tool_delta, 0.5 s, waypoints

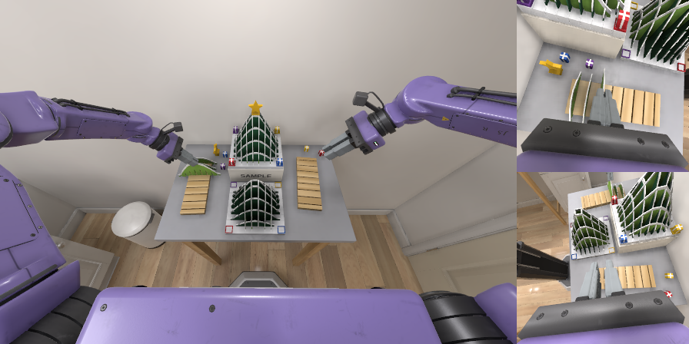R 203 370 334, -64 77 0, 0 0 100, 13. L -250 519 418, 56 83 2, 4 0 -100, 2. Base. Head 0 54. Camera 1501, 0 81 58, 100 0 0

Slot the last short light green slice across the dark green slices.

R500500500 L593554477464500553499 B500500500 E501499
